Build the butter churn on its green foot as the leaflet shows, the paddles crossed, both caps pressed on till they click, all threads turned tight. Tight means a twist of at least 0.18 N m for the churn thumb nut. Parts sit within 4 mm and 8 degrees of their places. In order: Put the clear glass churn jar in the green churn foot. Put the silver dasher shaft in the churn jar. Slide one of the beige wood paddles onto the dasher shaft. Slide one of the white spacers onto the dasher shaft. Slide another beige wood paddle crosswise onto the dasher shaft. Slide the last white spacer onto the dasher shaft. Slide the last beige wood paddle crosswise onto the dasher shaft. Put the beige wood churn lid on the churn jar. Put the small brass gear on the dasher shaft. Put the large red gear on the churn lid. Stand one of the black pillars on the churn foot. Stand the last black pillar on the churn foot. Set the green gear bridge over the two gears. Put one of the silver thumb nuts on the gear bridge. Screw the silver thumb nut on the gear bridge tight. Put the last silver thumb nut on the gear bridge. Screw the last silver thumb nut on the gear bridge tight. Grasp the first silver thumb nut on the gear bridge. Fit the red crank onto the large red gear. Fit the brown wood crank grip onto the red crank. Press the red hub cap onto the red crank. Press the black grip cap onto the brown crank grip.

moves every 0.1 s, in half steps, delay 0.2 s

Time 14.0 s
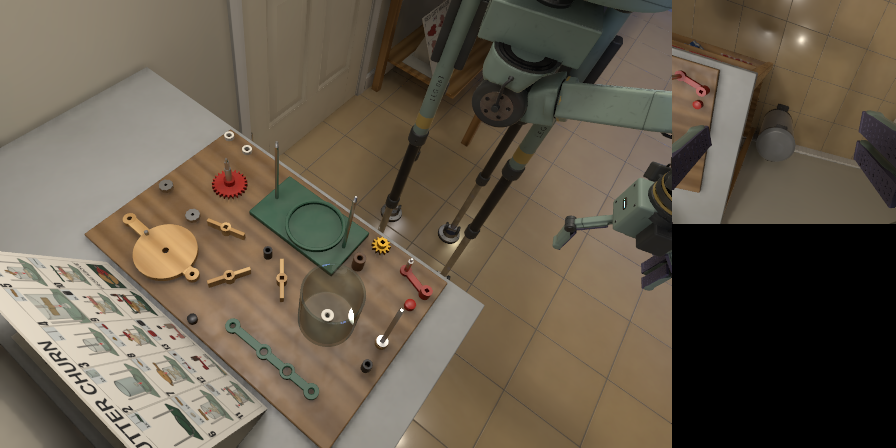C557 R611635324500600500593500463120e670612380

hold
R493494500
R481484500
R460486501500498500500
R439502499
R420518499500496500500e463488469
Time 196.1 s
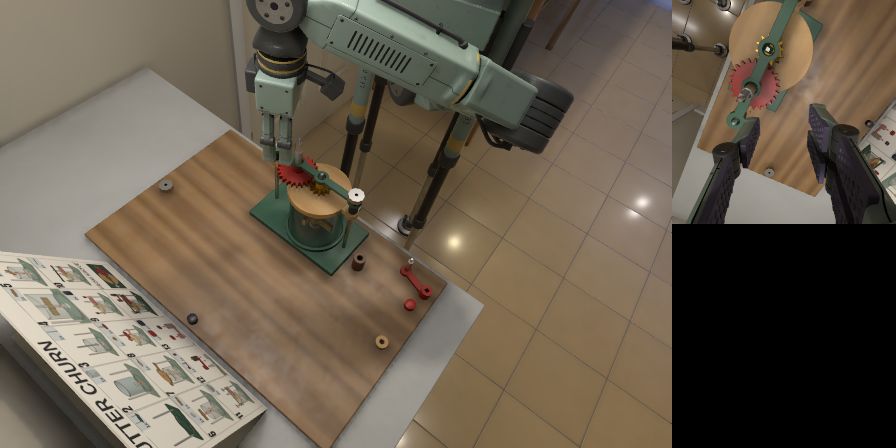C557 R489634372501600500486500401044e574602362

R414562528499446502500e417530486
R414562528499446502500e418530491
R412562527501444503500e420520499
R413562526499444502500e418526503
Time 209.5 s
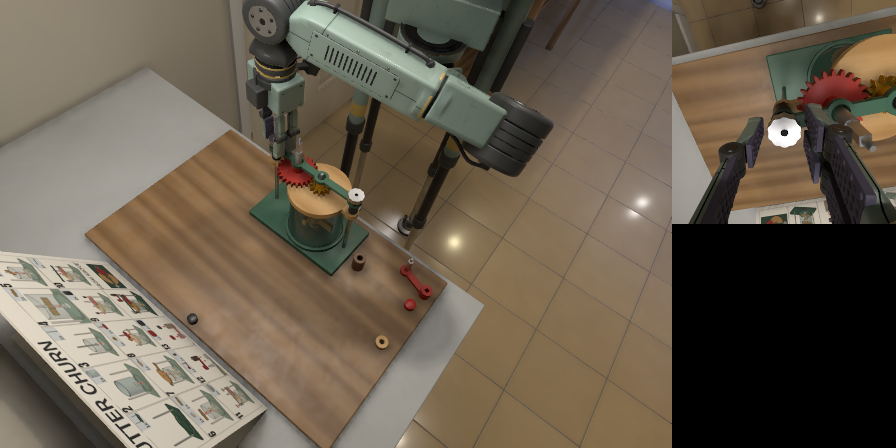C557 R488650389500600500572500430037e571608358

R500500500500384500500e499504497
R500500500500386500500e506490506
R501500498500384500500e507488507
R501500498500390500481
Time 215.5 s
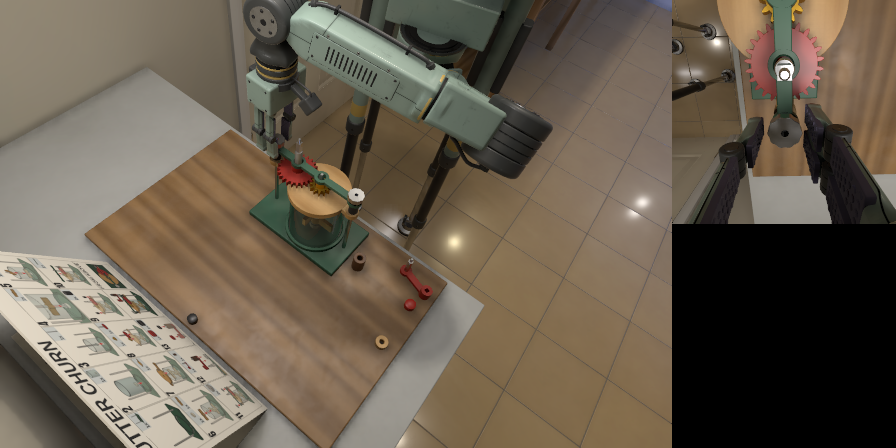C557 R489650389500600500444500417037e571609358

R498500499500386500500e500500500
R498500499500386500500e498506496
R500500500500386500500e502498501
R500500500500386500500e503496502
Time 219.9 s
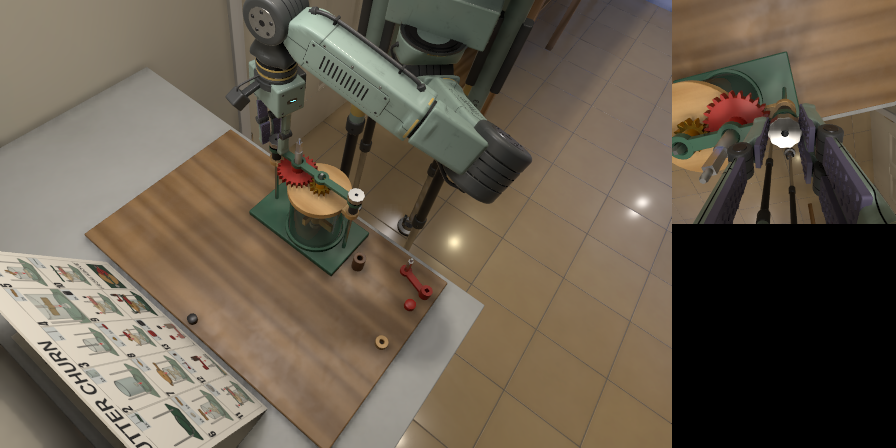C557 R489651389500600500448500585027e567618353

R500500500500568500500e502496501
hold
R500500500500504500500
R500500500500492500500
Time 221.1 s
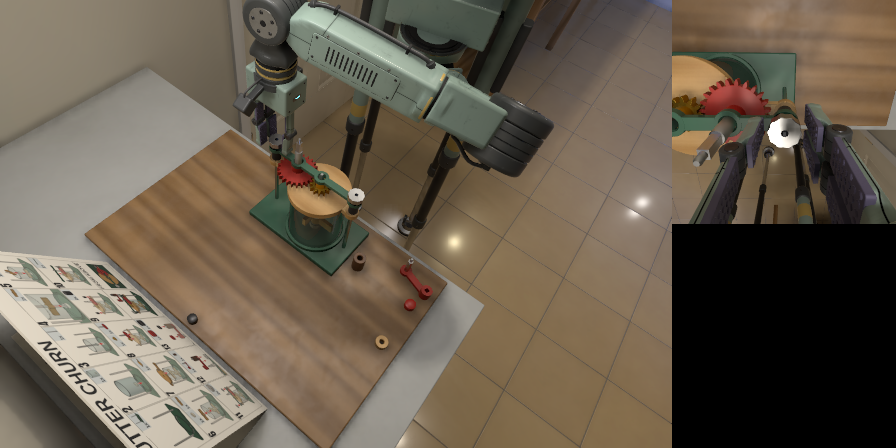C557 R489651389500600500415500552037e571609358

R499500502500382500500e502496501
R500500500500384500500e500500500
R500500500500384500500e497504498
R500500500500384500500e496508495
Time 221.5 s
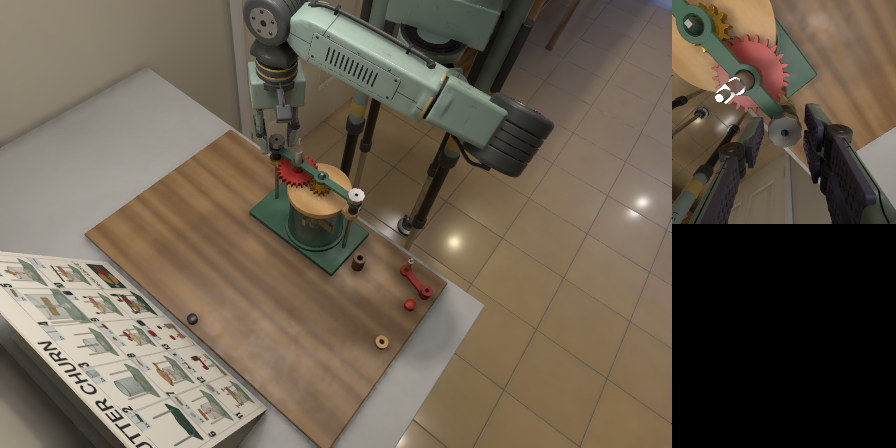C557 R489651389500600500402500480037e571609358

R497500501500384500500e499498502
R499500502500386500500e501496503
R500500500500382500500e498502499
R498500499500386500500e498500499
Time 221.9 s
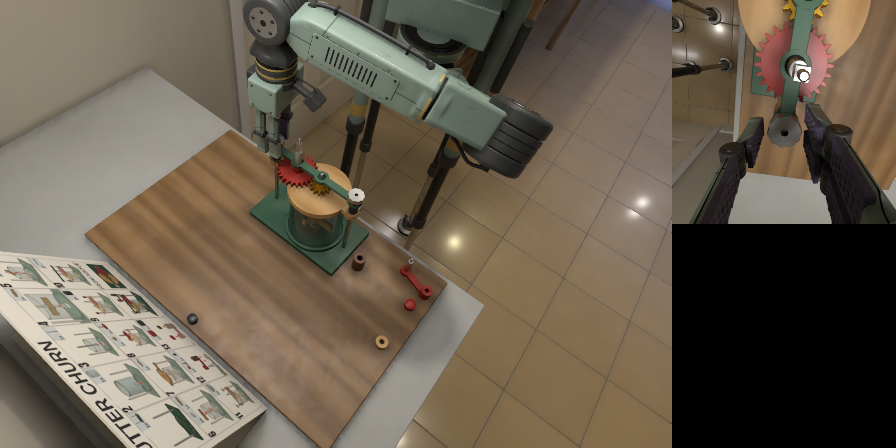C557 R488651389500600500462500408037e571609358

R498500499500384500500e498502499
R500500500500386500500e501496503
R500500500500384500500e502496501
R500500500500386500500e499504497
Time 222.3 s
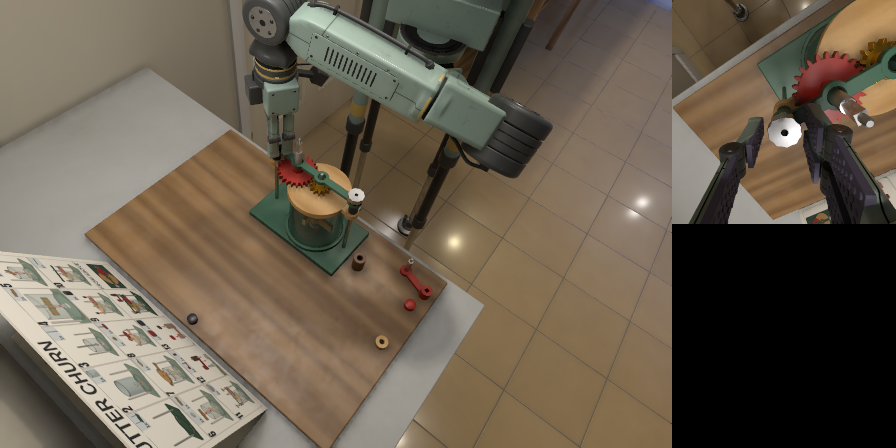C557 R488651389500600500534500406037e571609358

R500500500500384500500e500502500
R499500497500386500500e502500501
R499500497500384500500e501502498
R500500500500382500500e499504497
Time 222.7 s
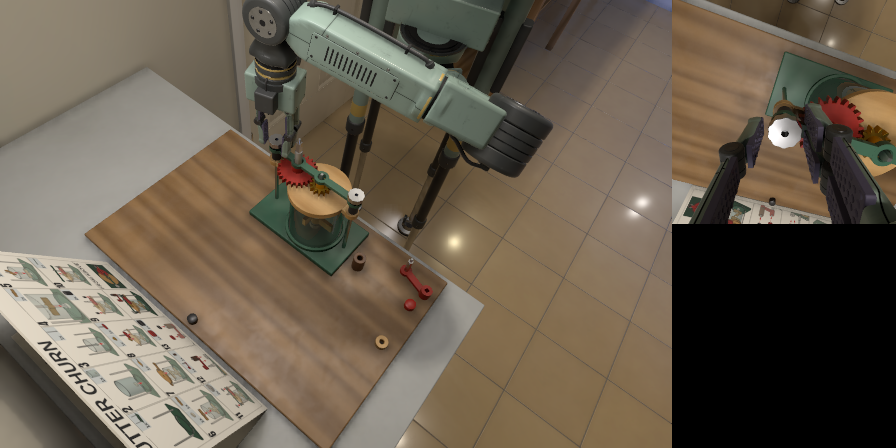C557 R488651389500600500597500475037e571609358

R500500500500386500500
R500500500500392500481e510480511
R503500499500432500500e502498501
R500500500500476500500
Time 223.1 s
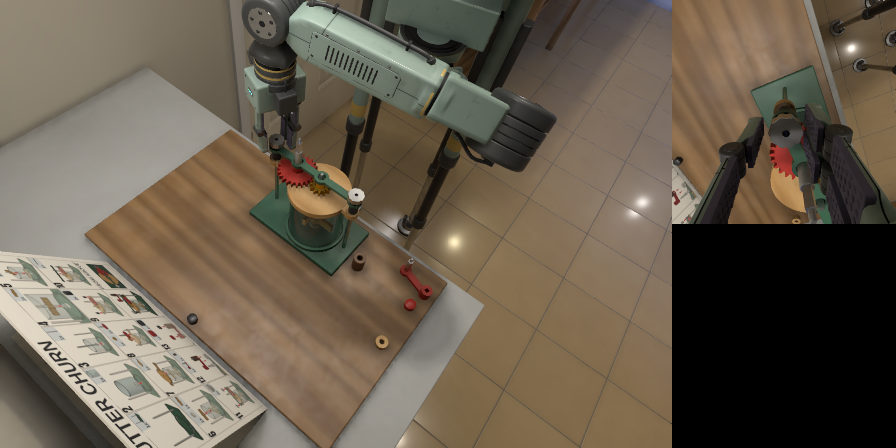C557 R488651389500600500582500557037e571607359

R500500500
hold
hold
hold
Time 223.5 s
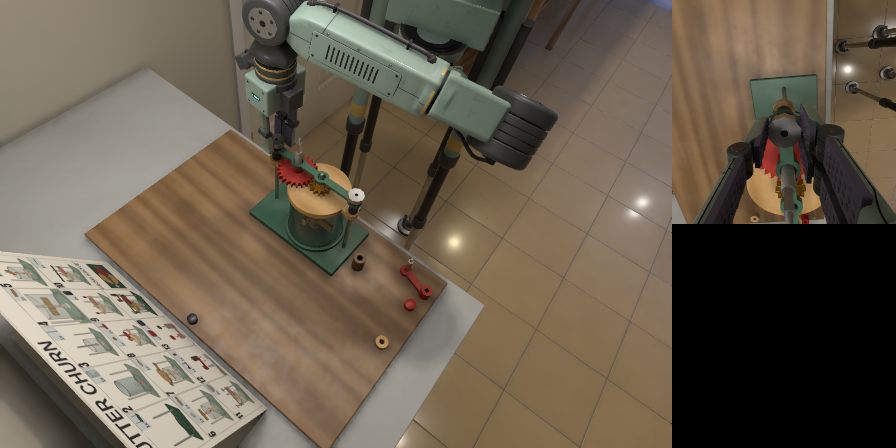C557 R488651389500600500569500573027e572606359

hold
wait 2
R500500500500548500500
R500500500500596500500
R500500500500616500500
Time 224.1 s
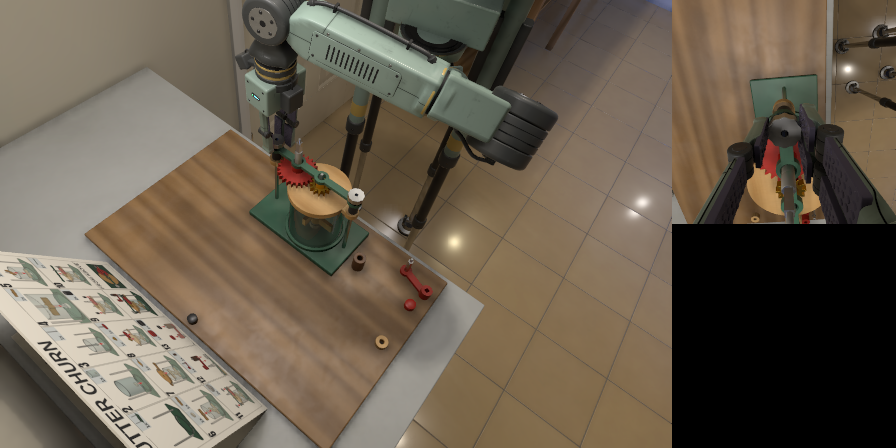C557 R488651389500600500569500572027e572606359

R500500500500616500500e480538483
R500500500500614500500e493510496
R500500500500618500500e500500500
R500500500500614500500e500500500
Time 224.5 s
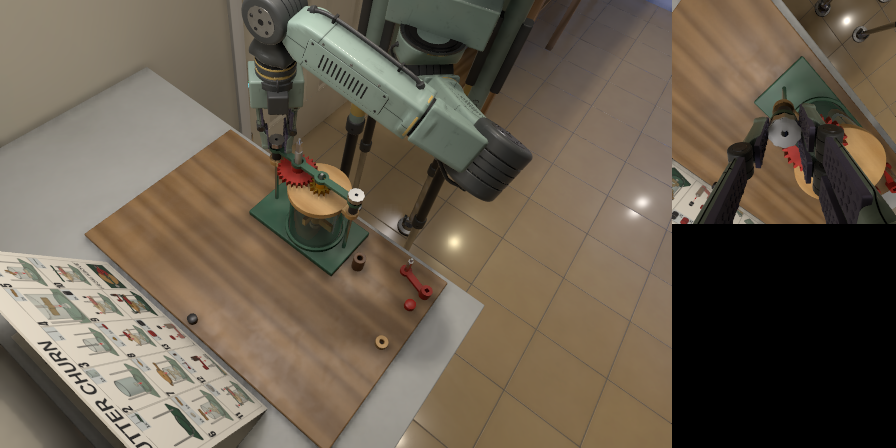C557 R488651389500600500600500504027e566617354

R500500500500614500500e502498501
R500500500500616500500e500500500
R500500500500616500500e500500500
R500500500500618500500e498504499
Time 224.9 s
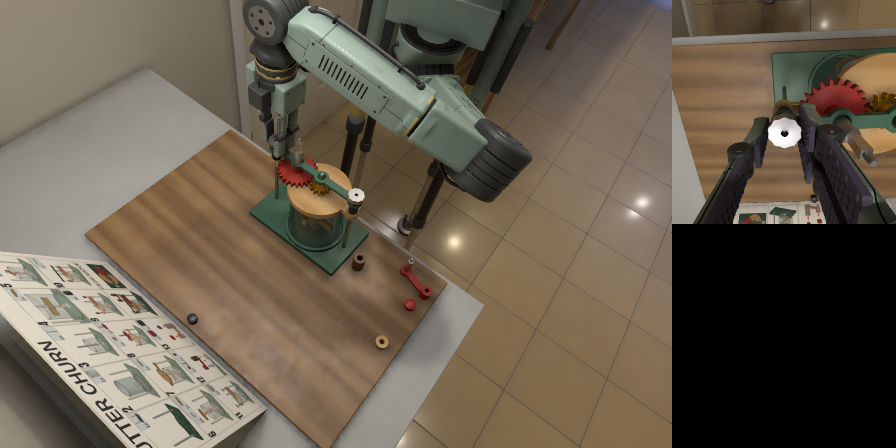C557 R488651389500600500568500426027e567617354

R500500500500614500500e501496503
R500500500500616500500e504490505
R500500500500616500500e500500500
R500500500500616500500e495508497
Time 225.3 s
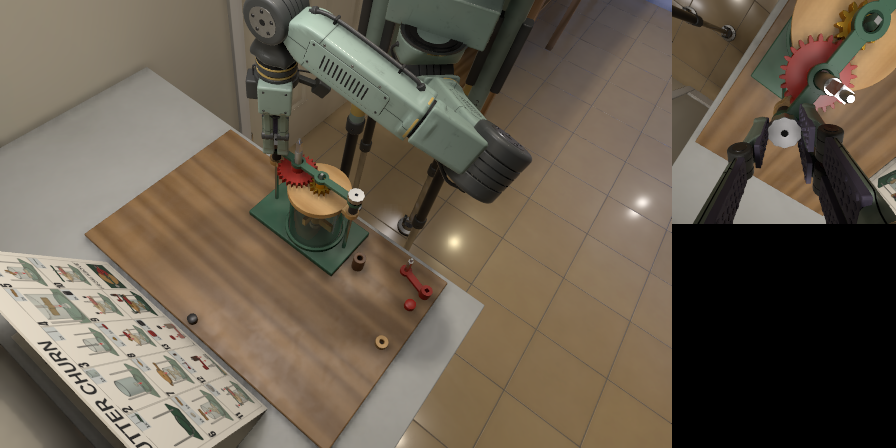C557 R489651389500600500488500401027e567618354

R500500500500614500500e497500501
R500500500500616500500e502492504
R500500500500616500500e500500500
R500500500500616500500e500500500
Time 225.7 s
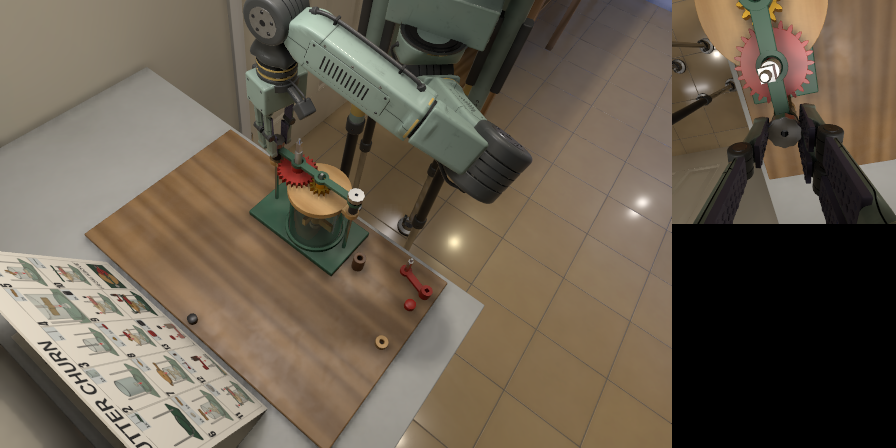C557 R489651389500600500417500445027e567618354

R500500500500614500500e502496501
R500500500500614500500e502496501
R500500500500614500500e497504498
R500500500500616500500e498504499
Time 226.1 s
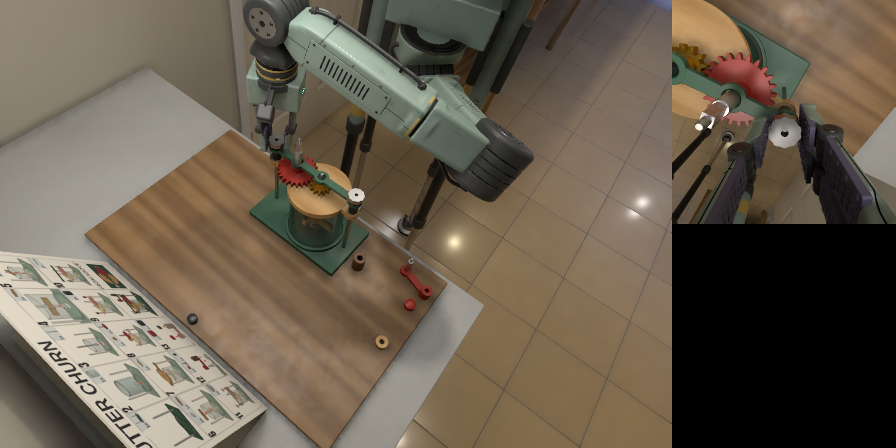C557 R489651389500600500404500528027e567617354

R500500500500614500500e502498501
R500500500500616500500e492514495
R500500500500610500510e493510496
R500500500500566500500
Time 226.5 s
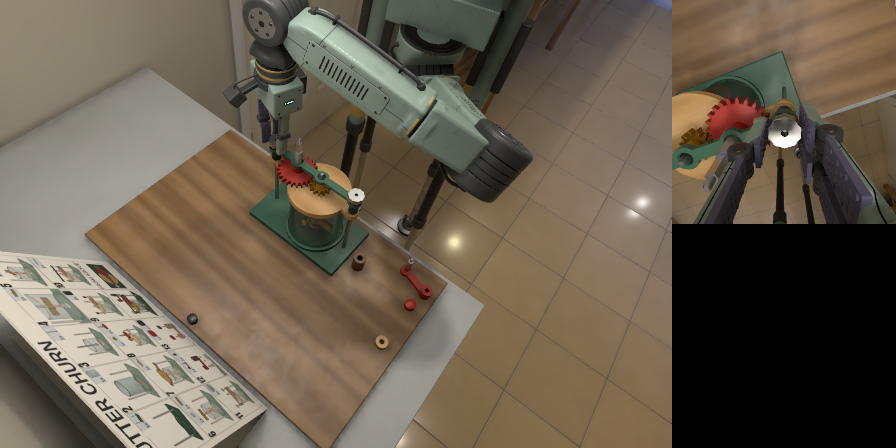C557 R489651389500600500449500586027e567617354

R500500500500524500500
hold
R498500499500492500500
R500500500500450500500e518468513
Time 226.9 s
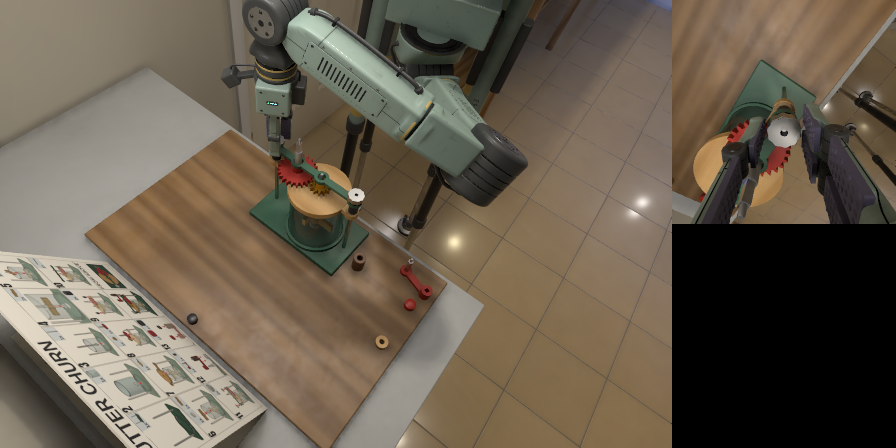C557 R489651389500600500509500600037e566620353

R502500501500408500500
R502498501500388500500e531442529
R500500500500382500500e520462520
R501500498500384500500e507488507
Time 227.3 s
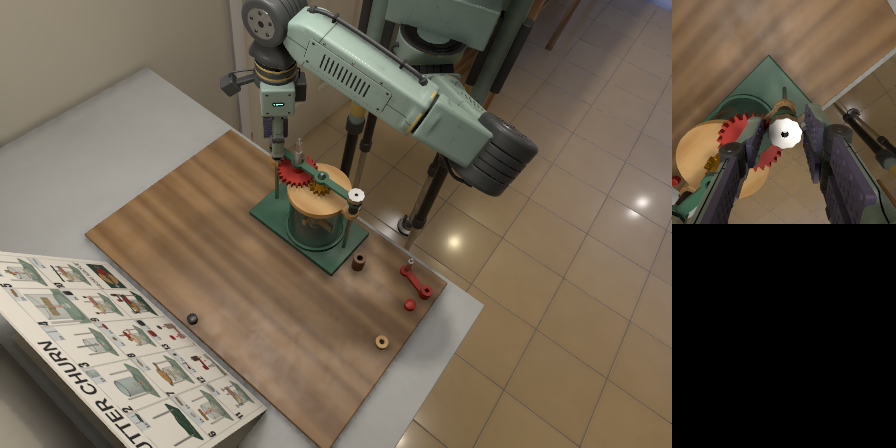C557 R489651389500600500475500597037e568614355

R500500500499384502500e501502498
R499500502499384502500e503496502
R501500503500386500500e502494504
R502500501500384500500e498502499
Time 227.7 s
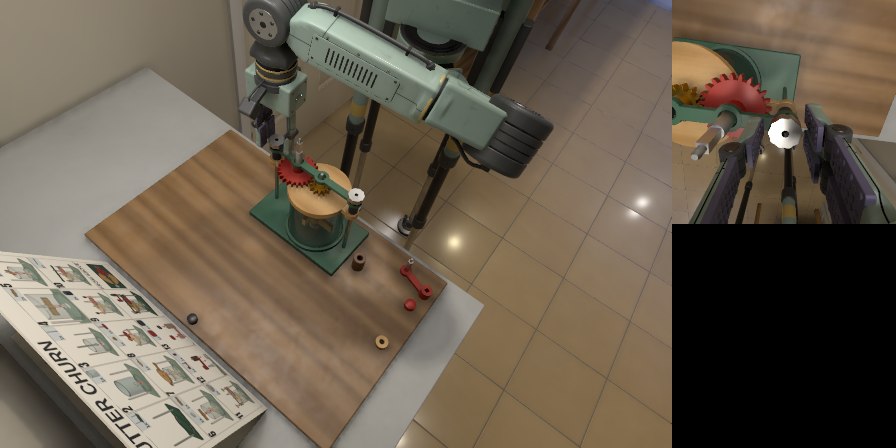C557 R489651389500600500409500542037e571609358

R500500500500382500500e496508495
R498500499500384500500e498502499
R497500501500382500500e499498502
R499500502500384500500e500500500
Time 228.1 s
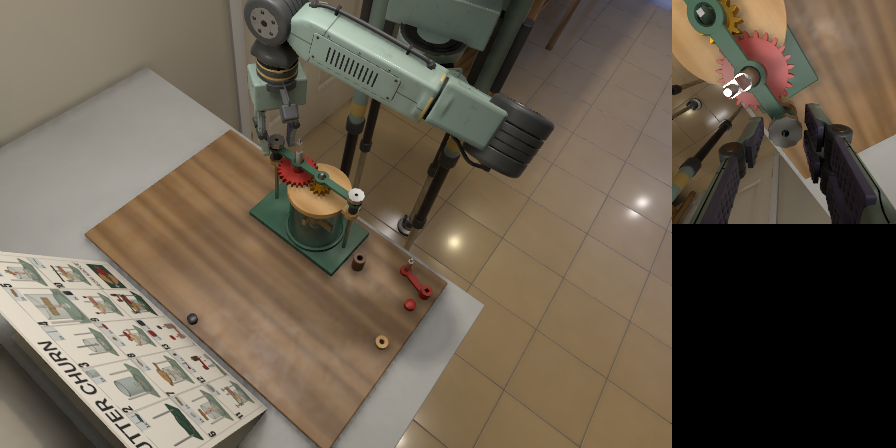C557 R489651389500600500409500459037e571609358

R500500500500386500500e499502497
R500500500500384500500e499502497
R500500500500384500500e499504497
R498500499500384500500e503496502
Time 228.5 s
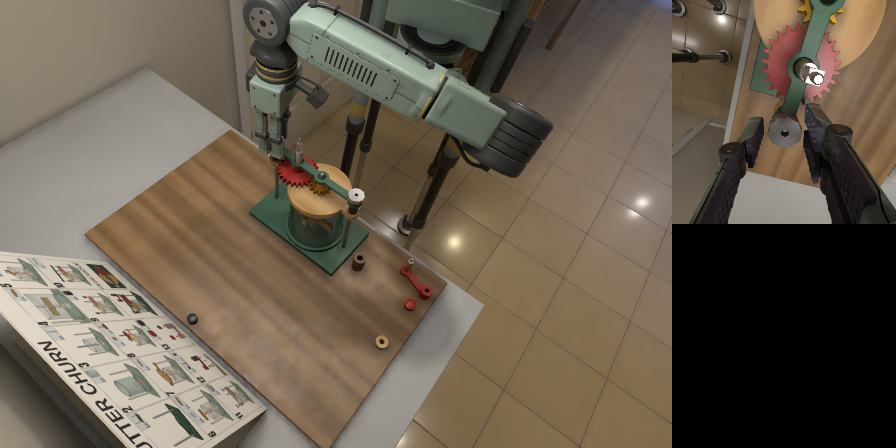C557 R489651389500600500473500404037e571609358

R498500499500384500500e502494504
R500500500500384500500e498502499
R500500500500382500500e496510495
R498500499500384500500e501502498
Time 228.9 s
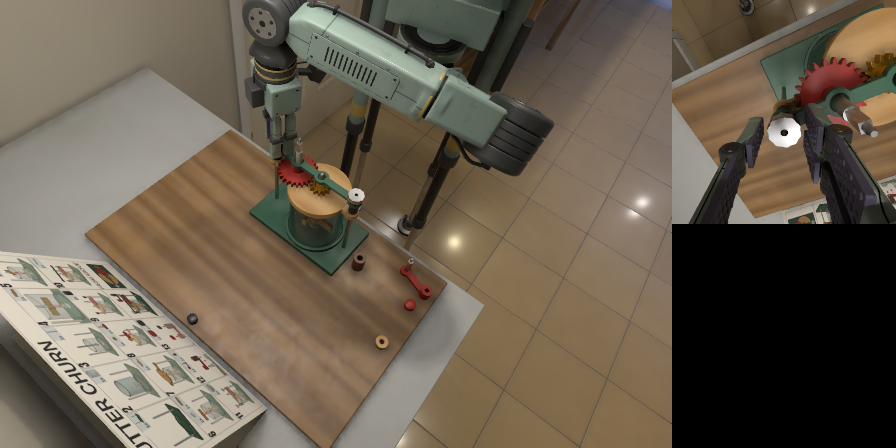C557 R488651389500600500556500417037e571608358

R498500499500384500500e502498501
R500500500500384500500e503496502
R501500498500392500481e499504497
R501500498500430500500e499508494
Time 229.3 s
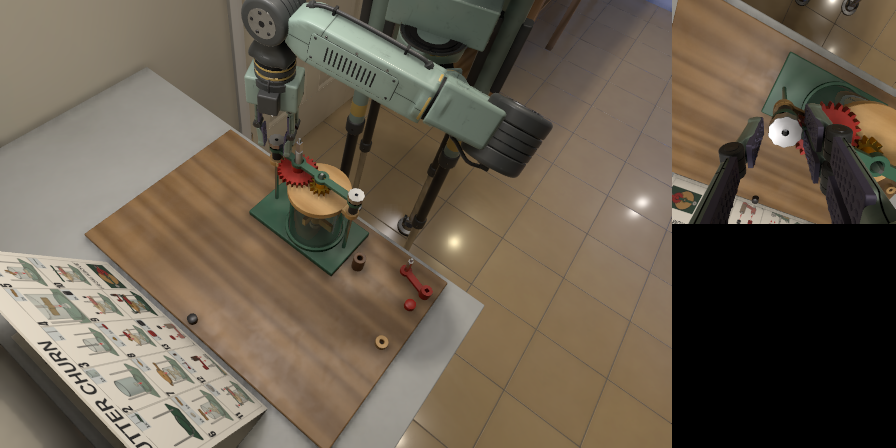C557 R488651389500600500600500490037e571609358

R500500500
hold
hold
hold
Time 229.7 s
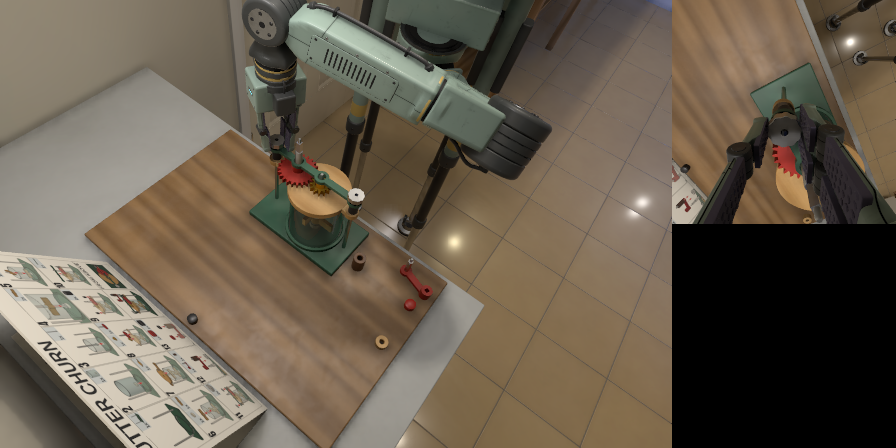C557 R488651389500600500591500541027e571609358

hold
hold
R499500502499544502500
R499500502500588500500
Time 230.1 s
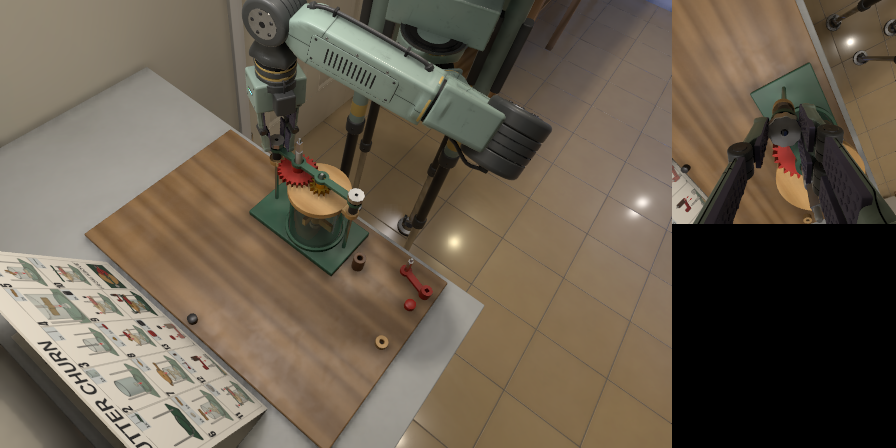C557 R488651389500600500591500541026e571609357

R499500502500606500500e478540482
R499500502500608500500e486526489
R499500502500608500500e496510495
R501500503500606500500e502496501
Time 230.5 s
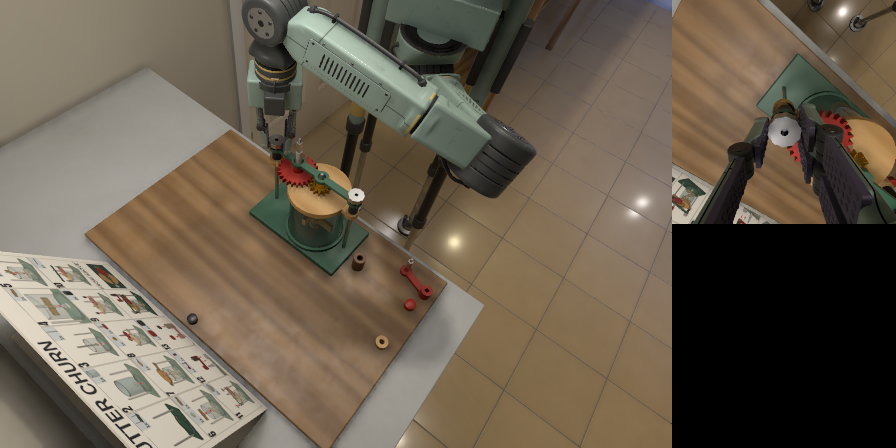C557 R488651389500600500600500491026e567616354

R501500503500608500500e503496502
R501500503500608500500e502500501
R502500501500606500500e500502500
R502500501501608498500e498502499
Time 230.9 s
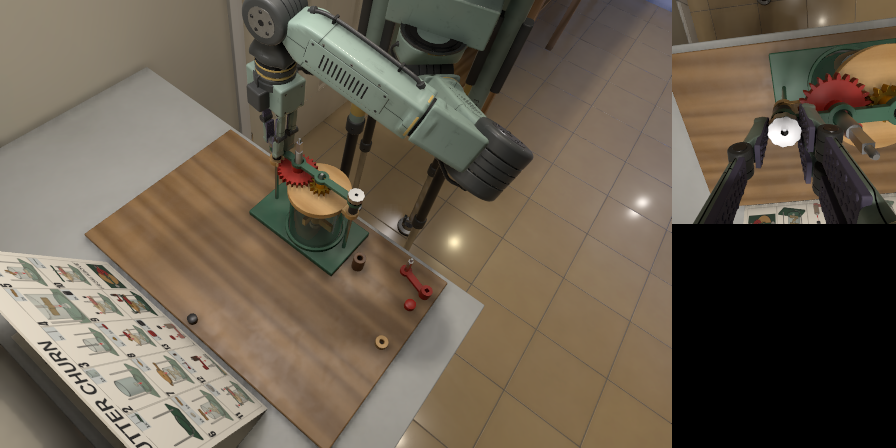C557 R488651389500600500570500429026e567617354

R502500501501606498500e500500500
R502500501500608500500e503494502
R502500501500608500500e499504497
R503500499500602500500e499506497
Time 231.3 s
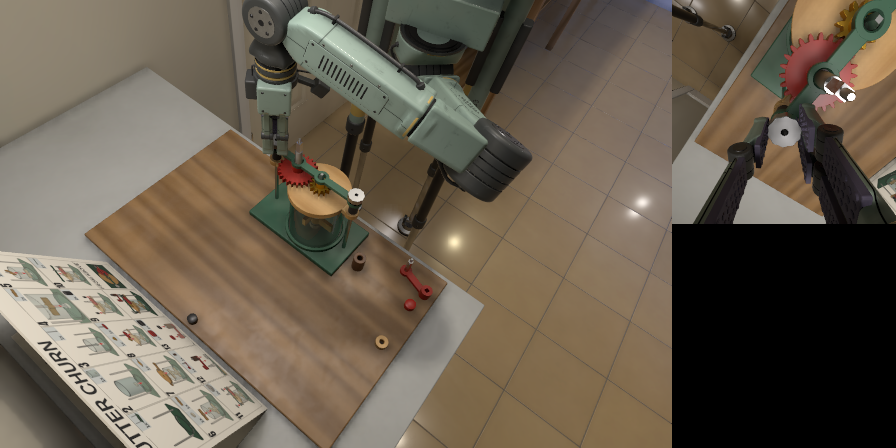C557 R488651389500600500489500401026e567617354

R503500499500582500500e500502500
R503500499500564500500e507492504
R501500498500554500500e502498501
R501500498500550500500
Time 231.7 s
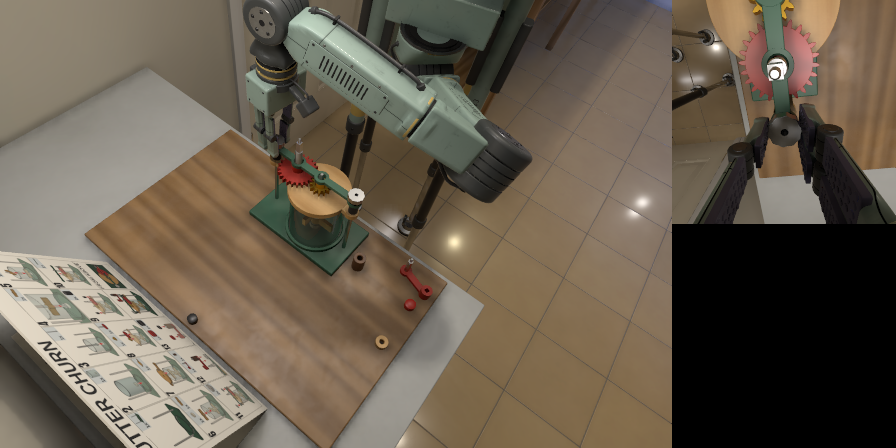C557 R488651389500600500426500433026e567618354

R501500498500550500500e500500500
R501500498500550500500e505494503
R501500498500552500500e502498501
R501500498500550500500e504492505
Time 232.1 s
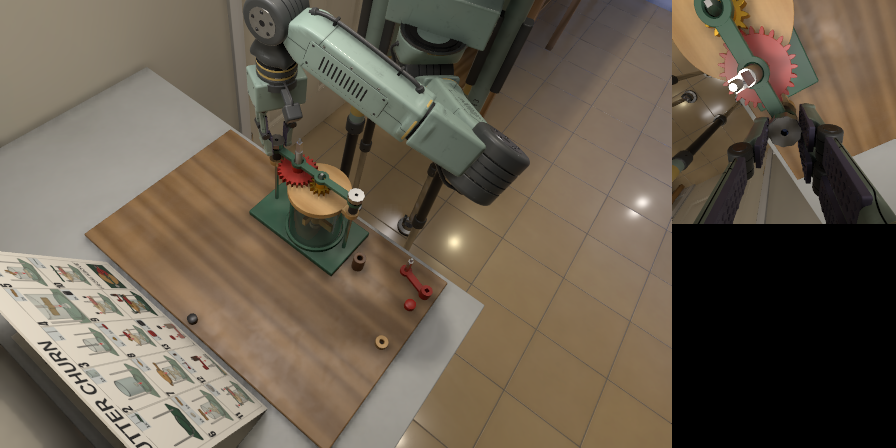C557 R489651389500600500406500466026e567618353

R501500498500538500500
R501500498500524500500e500500500
R501500498500518500500
R501500498500516500500
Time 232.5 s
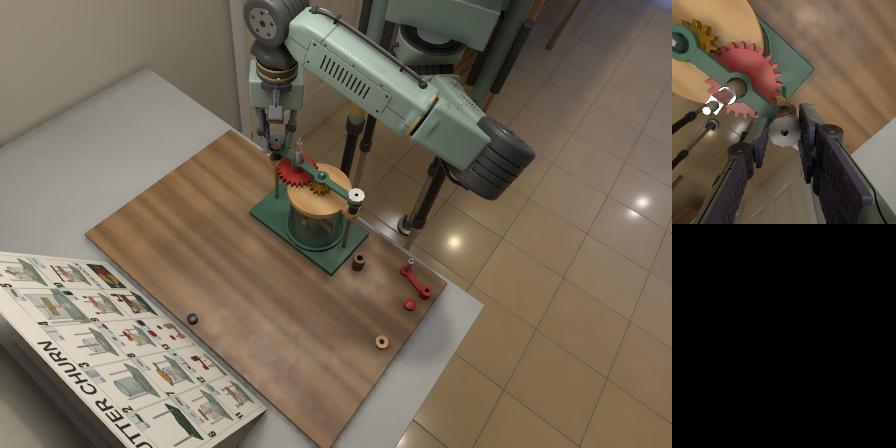C557 R489651389500600500400500499026e567617354

R501500498500516500500
R501500498500518500500e497506498
R501500498500530500500e504490505
R501500498500544500500e505492503
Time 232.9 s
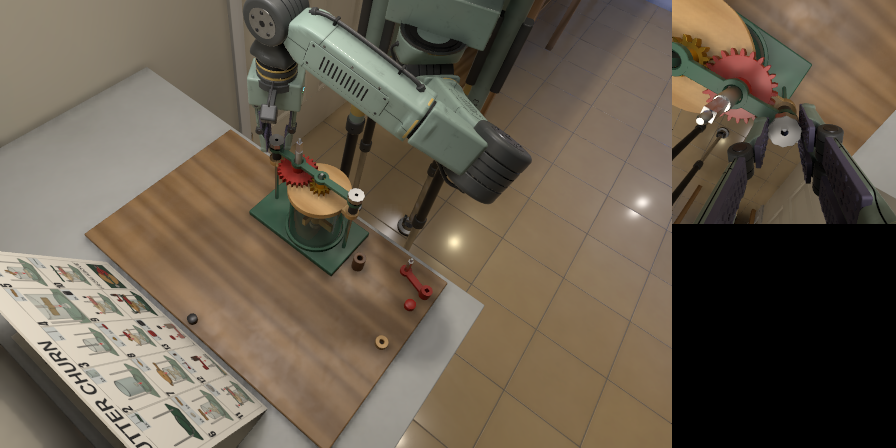C557 R489651389500600500401500512026e566619353

R501500498500550500500e500500500
R499500497500548500500e504490505
R499500497500538500500
R499500497500526500500
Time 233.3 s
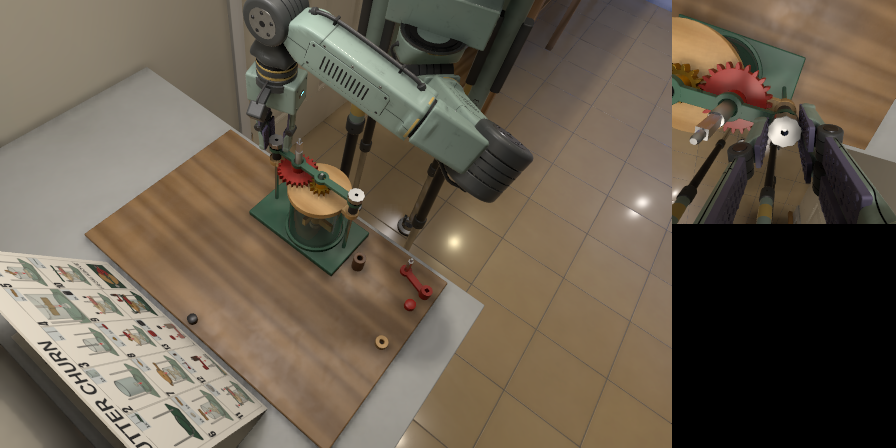C557 R489651389500600500407500536026e567618353

R499500497500518500500e497506498
R499500497500516500500
R499500497500518500500
R499500497500520500500e497506498
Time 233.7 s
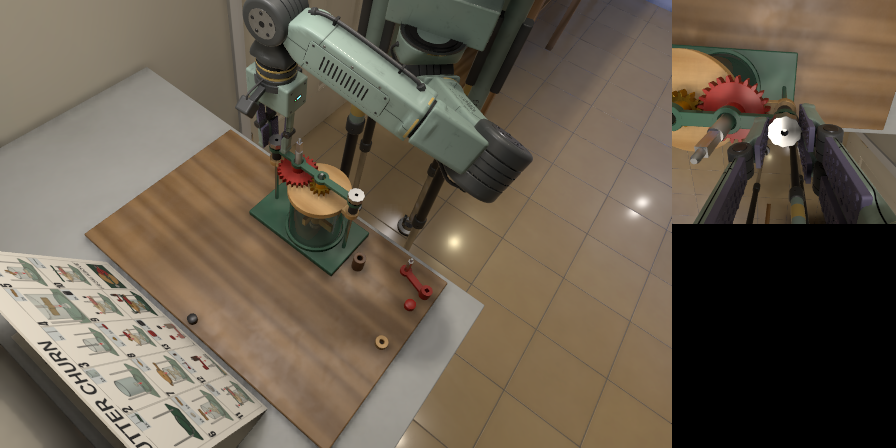C557 R489651389500600500419500559026e567618354

R499500497499530502500e507490504
R499500497499540502500e507490504
R498500499500536500500
R498500499500526500500
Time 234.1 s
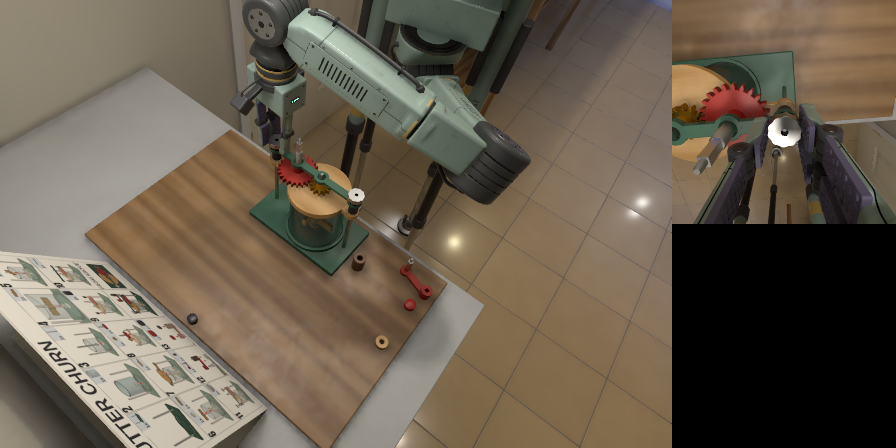C557 R489651389500600500430500572026e567618354

R498500499500518500500e500498500
R498500499500516500500e507488504
R498500499500518500500e508488505
R498500499500518500500e507490504
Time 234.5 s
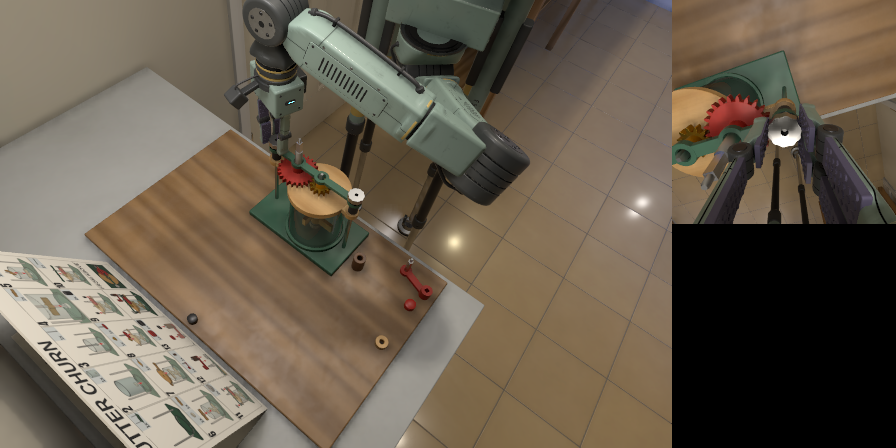C557 R489651389500600500447500585026e566618353

R498500499499516502500
R498500499499516502500
R498500499500518500500
R498500499500518500500
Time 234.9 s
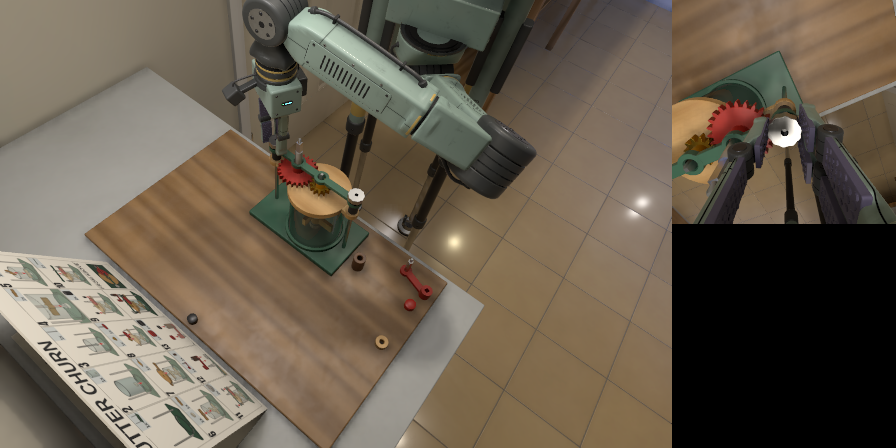C557 R489651389500600500457500590026e567616354

R498500499500518500500
R498500499500520500500e498502499
R498500499500532500500e508486505
R500500500500496500500e498502499
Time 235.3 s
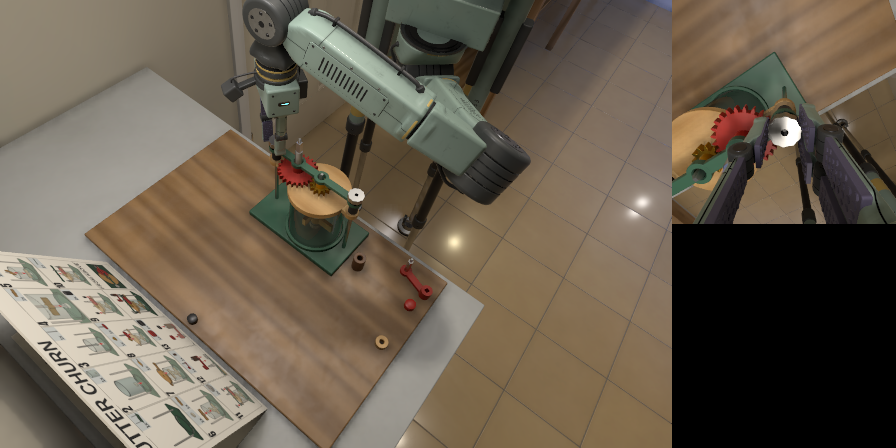C557 R489651389500600500469500595026e566619353

hold
hold
hold
hold
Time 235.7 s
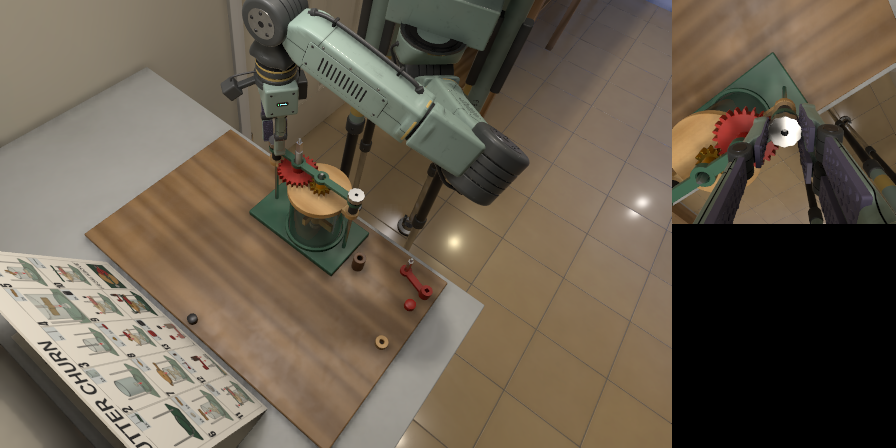C557 R489651389501600500472500596026e566619353

hold
R500500500500520500500e507484507
R500500500500536500500e507484507
R500500500500528500500
hold
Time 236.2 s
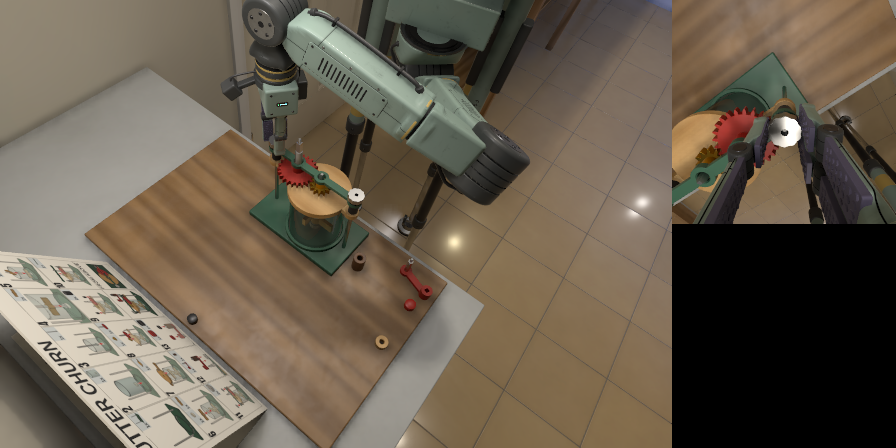C557 R489651389501600500476500597026e567618354

hold
R500500500500502500511
hold
hold
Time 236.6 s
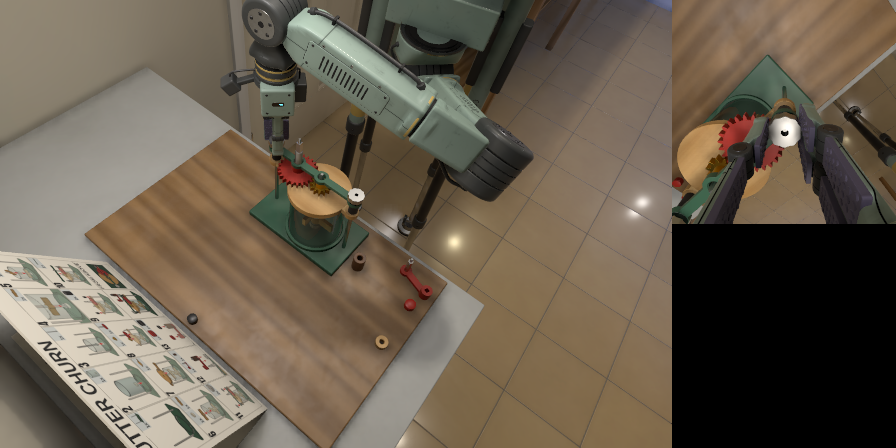C557 R489651389501600500488500599026e567617354

hold
R500496500
R500480500
R501462498500498500500
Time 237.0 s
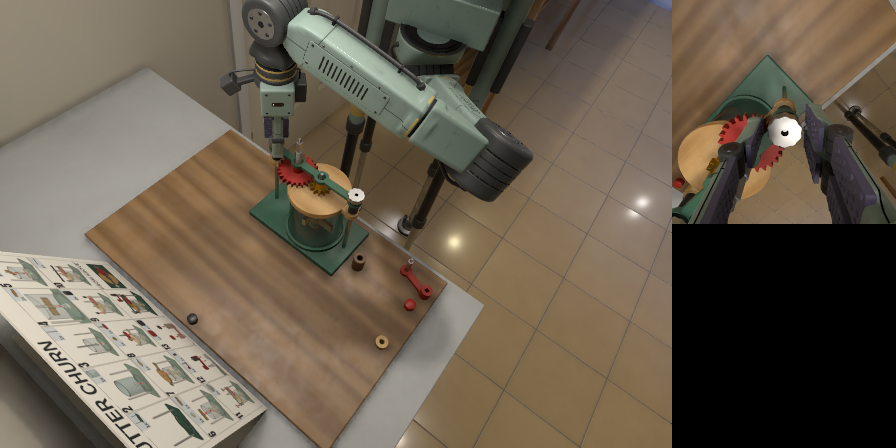C557 R489651389501600500488500599038e567617354

R505442496500492500500e506468513
R510430492500486500500e512458519
R520436487500476500500e520462520
R526454481500468500500e532472517
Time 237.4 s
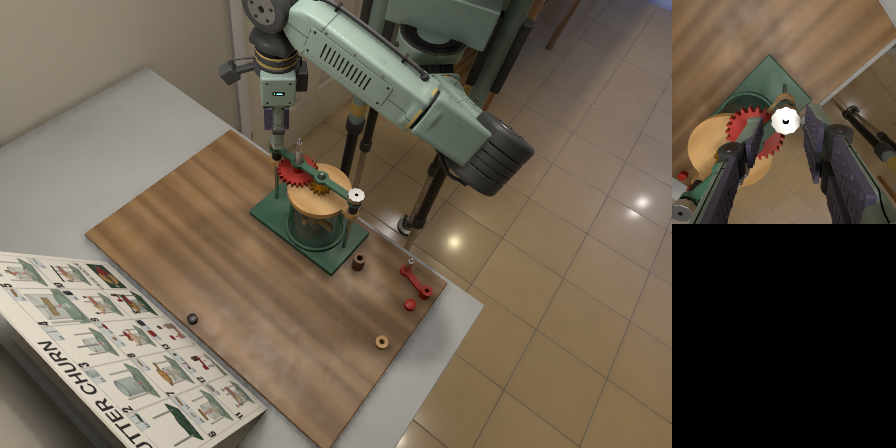C557 R489644388500600500486500599038e567614355

R530472474500460500500e541478517
R535486470500452500500e550482518
R538496470500450500500e554486520
R538500470498448499500e554488522
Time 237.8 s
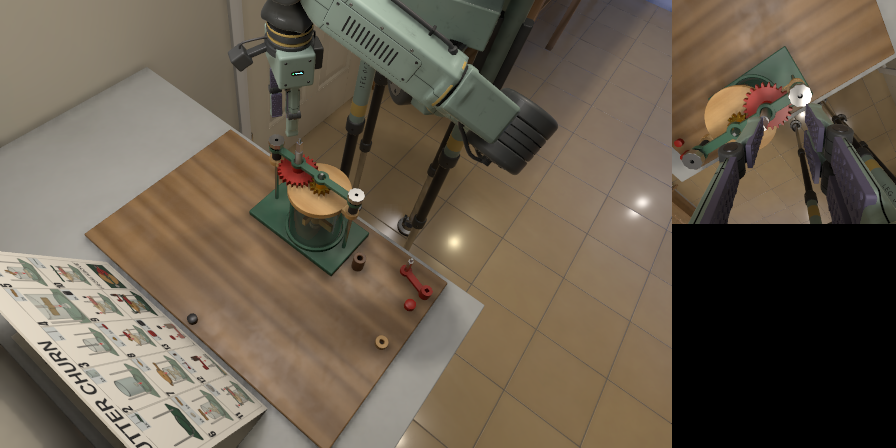C557 R494633384500600500464500593038e573607359

R538500470498448499500e552488523
R541502469500448500500e553490524
R541508469500448500500e553492524
R539514468500448500500e551496525
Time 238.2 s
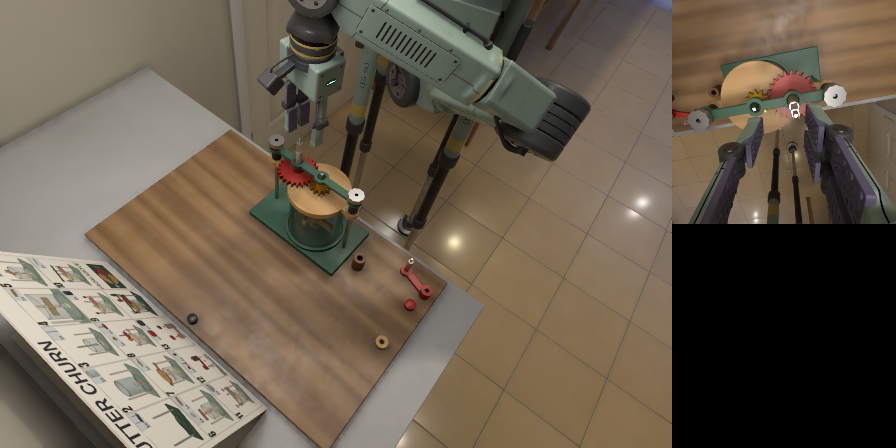C557 R503632378500600500431500573038e585604364

R538520470500450500500e548498525
R538522470500450500500e547498527
R538524470500450500500e544498528
R540526471500448500500e540514516
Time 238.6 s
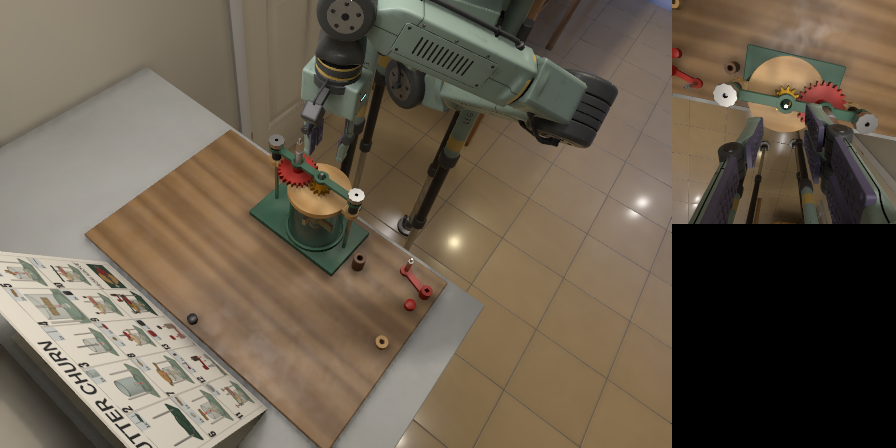C557 R510634372500600500411500545038e597604369

R540526471500450500500e534530502
R535526470500454500500e531522508
R528532478499464497500e526508514
R521538485498472499500e522506514
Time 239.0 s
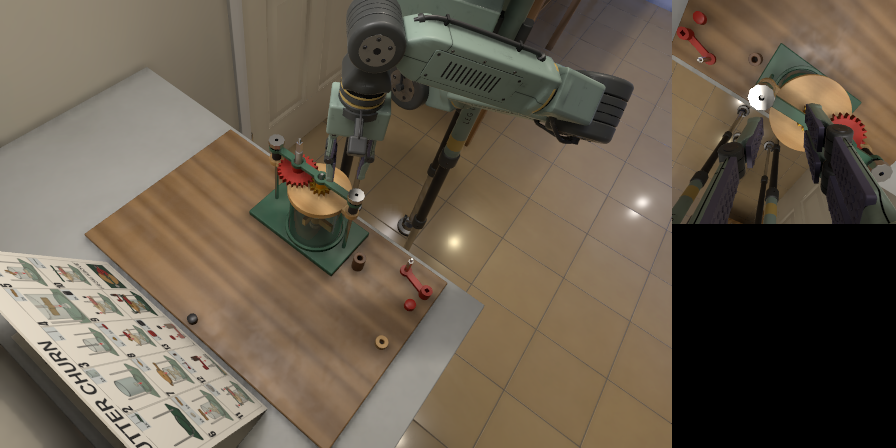C557 R520641365499600500400499504038e606607373

R511538490500484500500e517510506
R506530494500494500480
R501516498
hold
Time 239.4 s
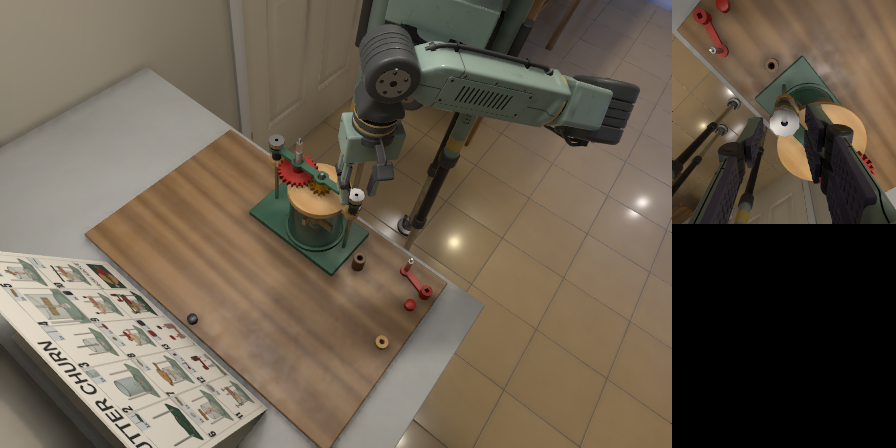C557 R524648361500600500402500482038e611609375

R500500500500500500500
hold
hold
hold
